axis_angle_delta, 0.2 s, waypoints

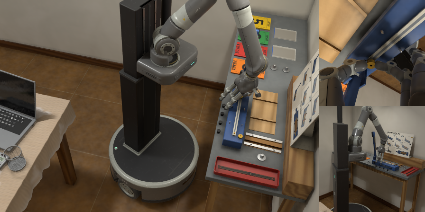R 434 159 76, -16 8 -98, -47 -88 0, 15, tips 0 -22 157, 30 97 176, 0 16 160, -30 95 176. Base. Camera 921 -1196 1495, -40 54 -74, 79 61 2

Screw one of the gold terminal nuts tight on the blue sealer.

position: 0.0 -0.1 -0.2; rotation: 0.16 -0.97 -0.21 0.1; gripper: 0.0; thumb: 0.0 0.8 -0.3; index: 0.0 0.0 0.0; middle: 0.0 -1.2 -0.6; ring: 0.0 0.1 0.0
